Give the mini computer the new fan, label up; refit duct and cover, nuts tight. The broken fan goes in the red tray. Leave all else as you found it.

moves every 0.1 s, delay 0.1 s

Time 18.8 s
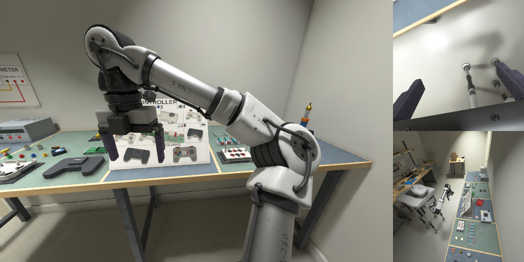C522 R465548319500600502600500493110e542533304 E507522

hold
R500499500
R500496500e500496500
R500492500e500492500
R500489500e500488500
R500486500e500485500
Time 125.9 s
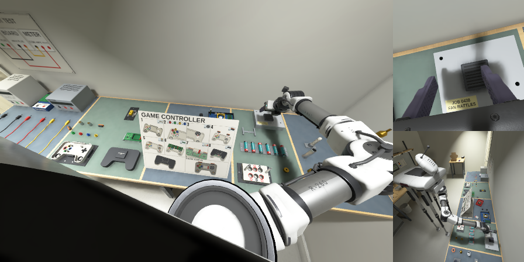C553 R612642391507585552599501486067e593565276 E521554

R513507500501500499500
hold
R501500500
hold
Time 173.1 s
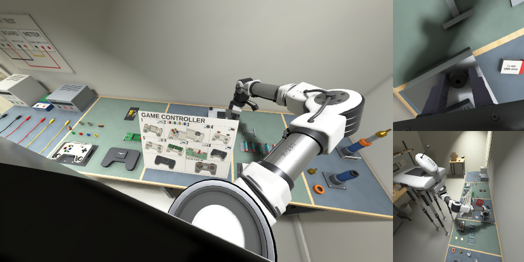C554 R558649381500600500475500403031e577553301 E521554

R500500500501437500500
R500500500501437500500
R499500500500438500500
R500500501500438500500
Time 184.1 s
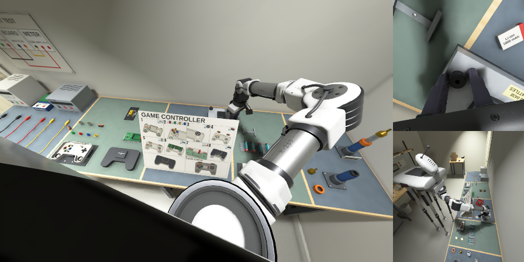C553 R558649381500600500428500430031e575551302 E521554

R500500500500438500500
R500500500500438500500
R500500500500438500500
R500500500500438500500
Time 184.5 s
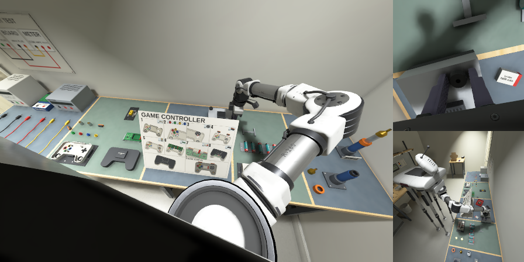C553 R558649381500600500497500400031e577554301 E521554

R500500500501437500500
R500500500500437501500
R500500500500437500500
R500500500500438500500
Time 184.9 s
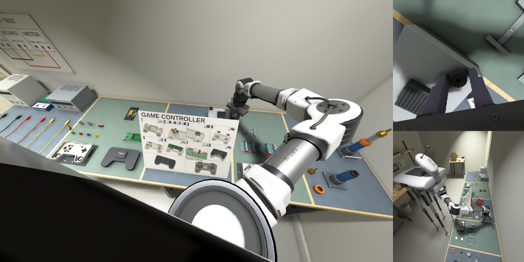C553 R558649381500600500577500436031e579559300 E521554

R500500500501438500500
R500500500500438500500
R500500500500437500500
R500500501500437500500
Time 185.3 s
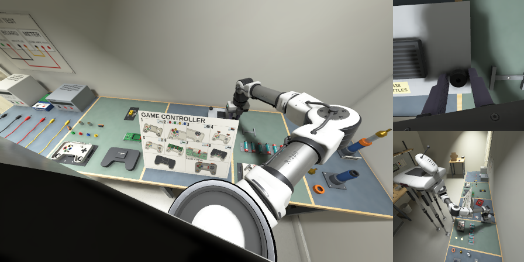C553 R558649381500600500595500531031e581563299 E521554

R501500500500438500500
R500500500500438500500
R500500500500437500500
R500500500500437500500
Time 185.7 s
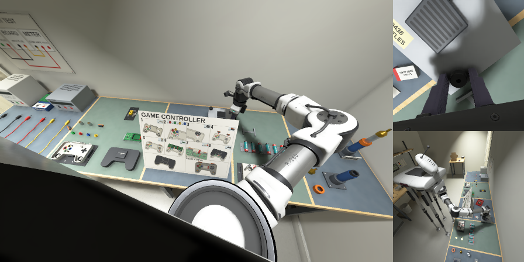C553 R558649381500600500546500589031e582565298 E521554

R500500500500438500500
R500500500500442500481
R500500500500462500500
hold
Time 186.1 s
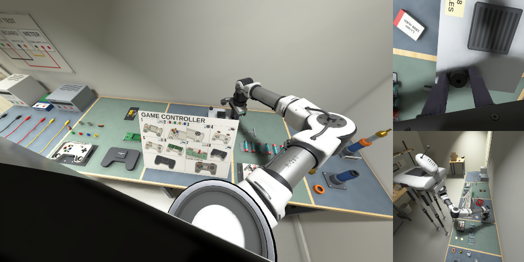C554 R558649381500600500464500593031e582568298 E521554

hold
hold
hold
R500500500500504500500
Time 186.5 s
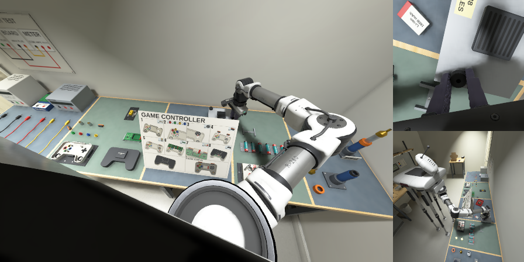C554 R558649381500600500459500591022e582568298 E521554

R500500500500525500500
R500500500500547500500
R500500500500559500500
R500500500500562500500
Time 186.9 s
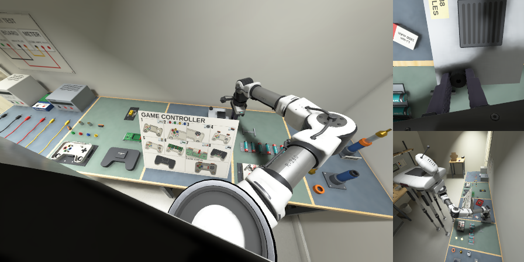C554 R558649381500600500514500599022e582567298 E521554

R500500500500563500500
R500500500500563500500
R500501500500563500500
R500501500500562500500
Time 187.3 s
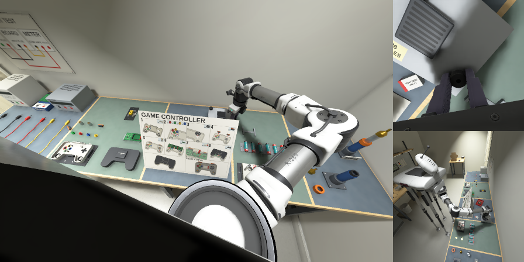C553 R558649381500600500586500551022e581564299 E521554

R500501500500562500500
R500501500500563500500
R500501500500563500500
R500501500500563500500
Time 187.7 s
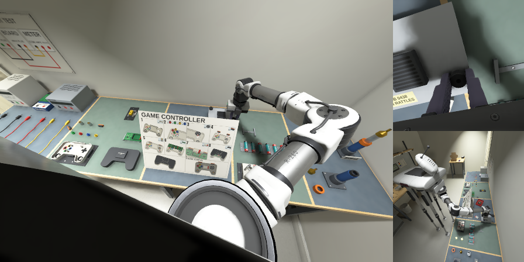C553 R558649381500600500597500475022e581562299 E521554

R499501500500562500500
R499501500500562500500
R499501500500562500500
R500501499500563500500
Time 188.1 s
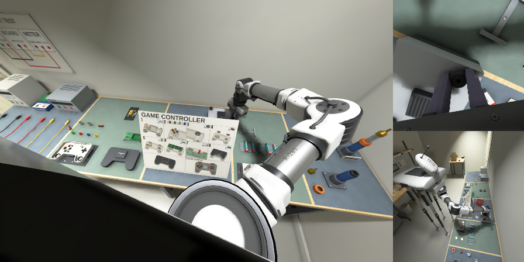C553 R558649382500600500541500409022e579559300 E521554

R500501500500563500500
R500501500499563500500
R500501499499563500500
R500501499500560500500
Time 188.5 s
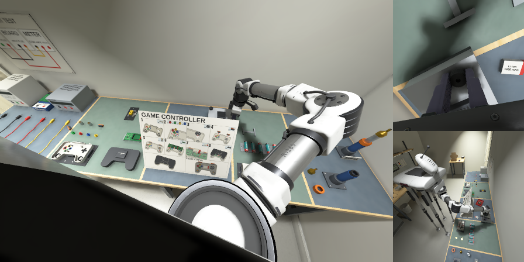C553 R558649382500600500456500410023e577554301 E521554

R500501499500539500500
R500500499500516501500
hold
hold
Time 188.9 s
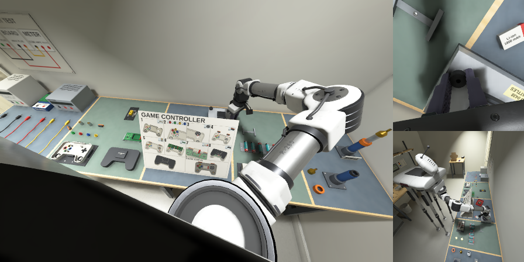C554 R558649381500600501421500439022e576551302 E521554

R500500499499500500514
hold
hold
hold
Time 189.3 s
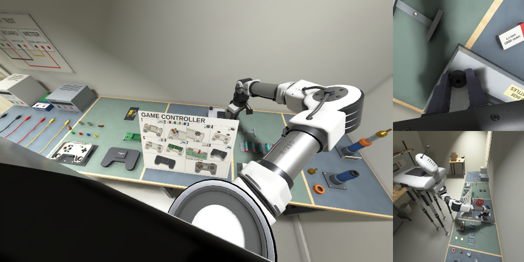C554 R558649381500600500421500439030e576551302 E521554

hold
hold
R500500500500475500500
R500500500500450500500
R500500500500439500500
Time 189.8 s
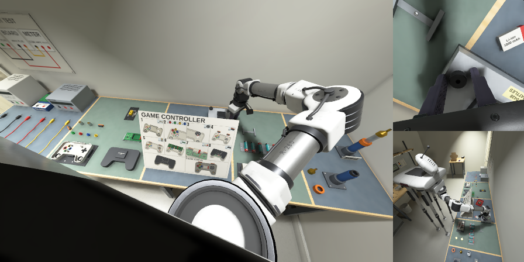C554 R558649381500600500428500430036e576552302 E521554

R500500501501438500500
R500500500501438500500
R500500500500442500477
R499500500500462500500
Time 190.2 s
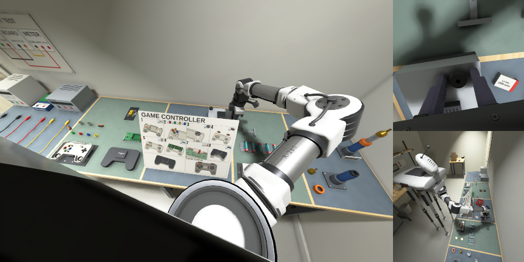C554 R558649381500600500509500400036e579556300 E521554

hold
hold
R500500500500500500500
hold
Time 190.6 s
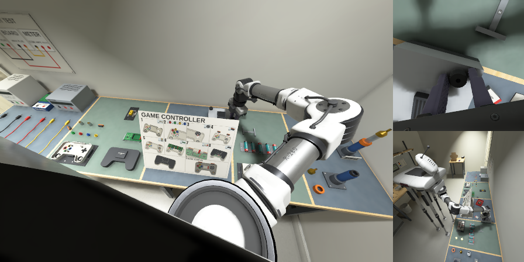C553 R558650381500600500541500409023e579558300 E521554

R500500500500504500500
R500500500500525500500
R500500500500548500500
R500500500499560500500
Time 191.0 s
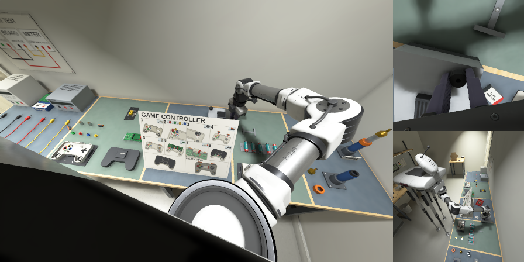C554 R558650381500600500529500404023e579557300 E521554

R501500500499563500500
R501500499500564500500
R501500499500559500500
R500500499499538500500
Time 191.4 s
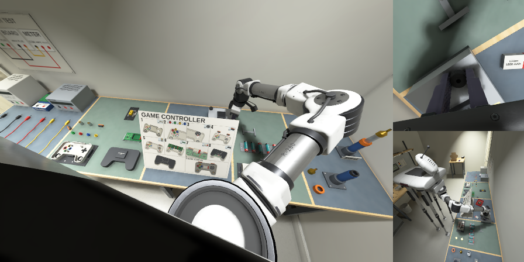C554 R558649381500600501437501423023e576552302 E521554

R499500500499516500500
hold
hold
R499500500500500500513
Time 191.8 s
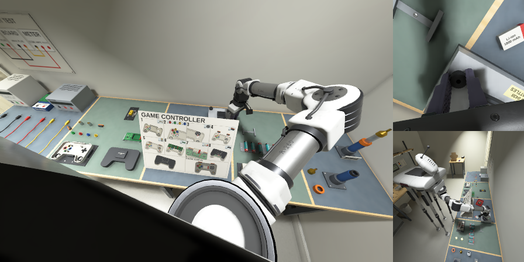C554 R558649381500600500421500439022e575551302 E521554

hold
hold
hold
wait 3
R501500500
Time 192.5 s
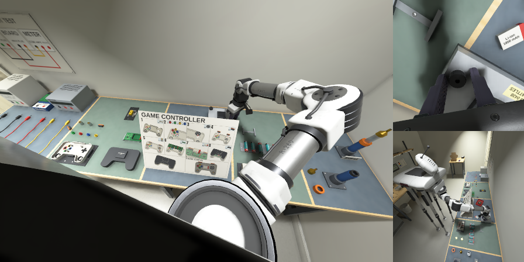C554 R558649381500600500421500439035e575551302 E521554

hold
hold
hold
R500490500499492499500
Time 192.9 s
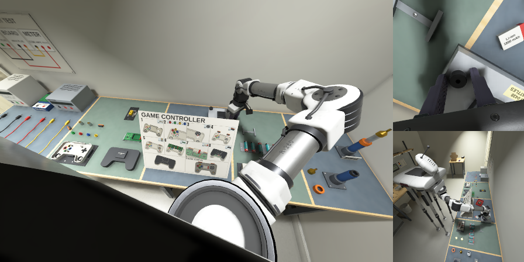C554 R558649381500600500421500439035e575551302 E521554

R501479499497481498500
R500471495496469495500
R500469492495459492540e500489495
R499473489495454490540e505495491
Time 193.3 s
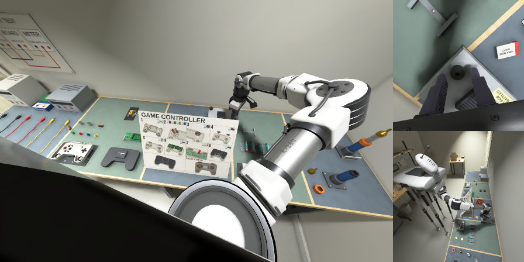C554 R558641380506600497444500417035e575548302 E521554

R499479488497453490540e509498487
R498484488499453490540e513501483
R497484488500453490500e515501479
R496485489502453490500e517504475
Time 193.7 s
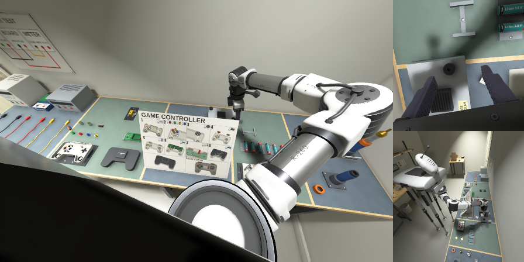C554 R557632375522598503509501400075e578547296 E521554

R495485489504453490500e518502470
R494485490506453491500e521507464
R494484490507454492500e520505460
R494486491507457494500
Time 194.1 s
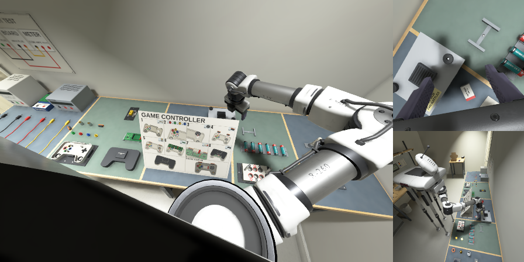C553 R555625371526593526570501428079e586548284 E521554

R493487492507462495500
R495492495504477497500
R498497498502491499500
hold
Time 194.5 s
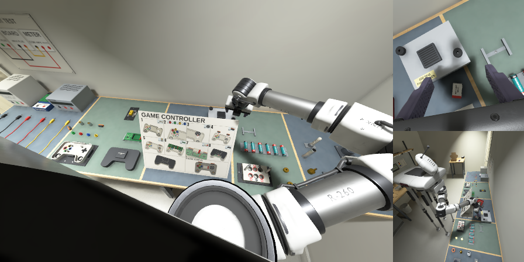C553 R553621368516589543594499465079e591548270 E521554

hold
hold
hold
hold
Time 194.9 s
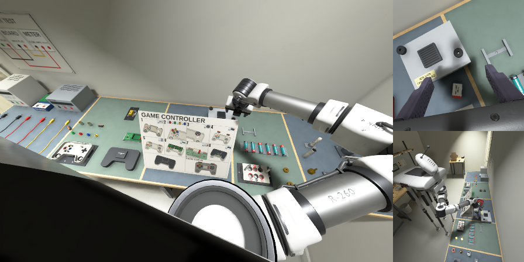C553 R553621368516589543594500465079e591548269 E521554

hold
hold
hold
hold
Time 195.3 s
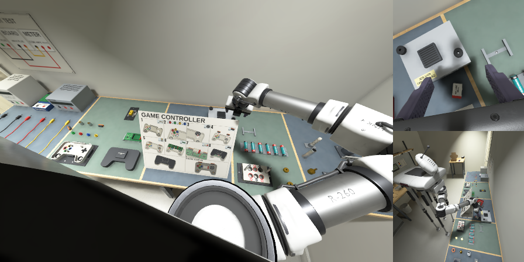C553 R553621368516589543594500465079e591548269 E521554

done
